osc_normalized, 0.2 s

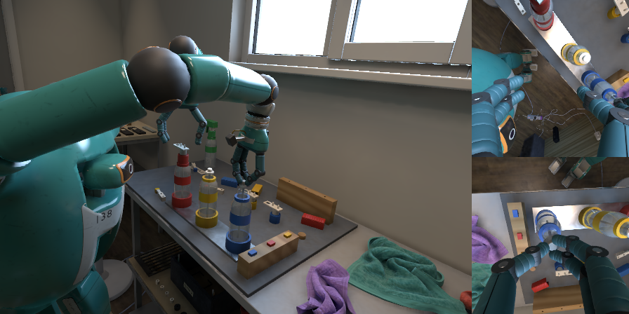R 470 85 229, -8 5 -100, -70 71 9, 0, tips 0 -10 145, 12 10 146, -12 5 146. L 277 159 304, 1 0 -100, 100 1 1, 76, tips 0 47 145, 12 -46 147, -12 -45 147. Base. Camera 469 -603 510, -4 95 -31, 99 7 8

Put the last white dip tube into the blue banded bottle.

[-0.006, -0.005, -0.027, 0.001, 0.014, 0.000, 1.00, 0.000, 0.000, 0.000, 0.000, 0.000, 0.000, 0.000, 0.000, 0.000, 0.000, 0.000, 0.000, 0.000, 0.000, 0.000, -0.21, 0.000, 0.000, 0.000, 0.000, 0.000, 0.000, 0.000, 0.000, 0.000, 0.000, 0.000, 0.000]
